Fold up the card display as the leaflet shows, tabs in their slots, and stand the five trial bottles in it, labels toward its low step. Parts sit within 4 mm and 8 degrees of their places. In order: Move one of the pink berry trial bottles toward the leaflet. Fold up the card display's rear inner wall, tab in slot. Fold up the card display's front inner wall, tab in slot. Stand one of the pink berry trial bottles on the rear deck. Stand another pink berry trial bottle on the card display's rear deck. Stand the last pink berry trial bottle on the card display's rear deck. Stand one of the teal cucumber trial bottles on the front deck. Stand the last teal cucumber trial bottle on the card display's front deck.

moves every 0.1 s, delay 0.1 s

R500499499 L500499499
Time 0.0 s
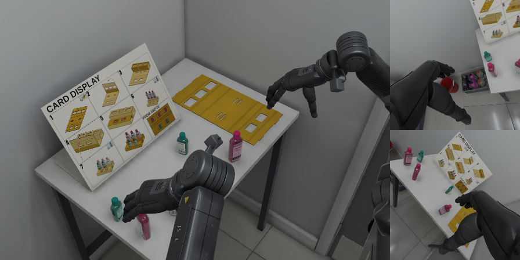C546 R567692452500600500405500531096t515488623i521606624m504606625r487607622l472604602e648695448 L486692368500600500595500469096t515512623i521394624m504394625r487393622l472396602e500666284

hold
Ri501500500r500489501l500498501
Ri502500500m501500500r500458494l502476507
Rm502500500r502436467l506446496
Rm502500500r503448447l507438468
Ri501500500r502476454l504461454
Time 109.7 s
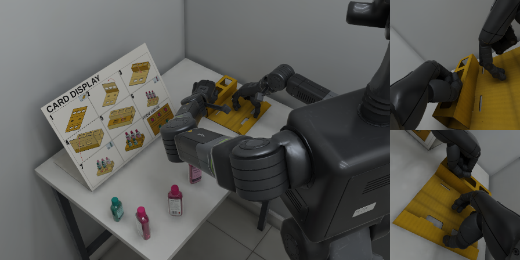C546 R548766529500600501419499559061t514506624i524582625m506582625r490542559l478541554e629718468 L516761540513587548482549415000t534431597i520457563m506460564r490463558l478463555e495698429

R513494492505500509500
R509496495i500502500
Rt500499500r500500502l500500502
R499500502501500501500 Li500500499
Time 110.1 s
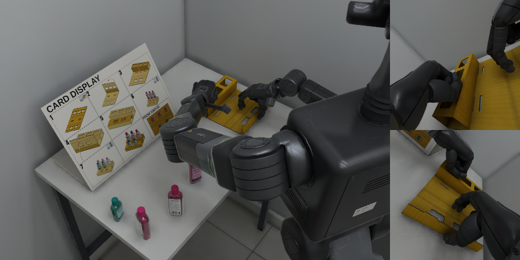C546 R553763526490599507420488559059t515510625i524584625m506584625r490539563l479538558e638722462 L516761540513587547482549415000t534431597i520456563m506460564r490463558l478463555e494698429

R499502502
Rr500501501l500501501
R500501502 Li500500499
Rr500501501 Lt499516512
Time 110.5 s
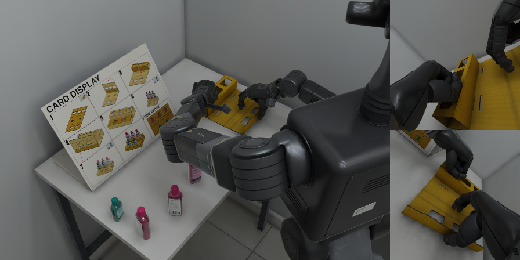C546 R553763526490599508420487558060t515509624i524584625m506584625r490540565l479539559e639723462 L516761540513587547482549415000t534431597i520456562m506460564r490463558l478463555e494698429

R505499498501500502500
R511498495502500504500 Li500500499
R510498495502500503500
R504500499 Lt499516513
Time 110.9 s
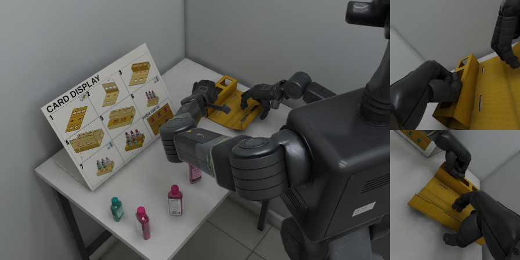C546 R555762524486599510420483558060t515509624i524584625m506584625r491540566l479539559e642724460 L516761540513587547482549415000t534431597i520455562m506460564r490463558l478463555e494698429

Li500500499
hold
hold
hold
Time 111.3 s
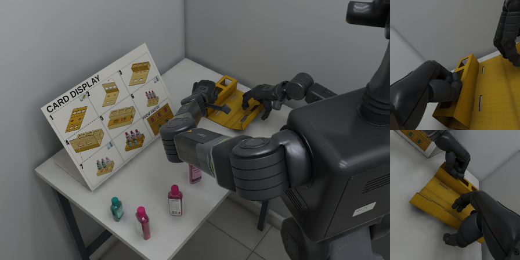C546 R556762524486599510420483558060t515509624i524584625m506584625r491540566l479539559e644724459 L516761540513587547482549415000t534431597i521455562m506460564r490463558l478463555e494698429

hold
R499502503
R499503503
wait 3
R500502507503499505500
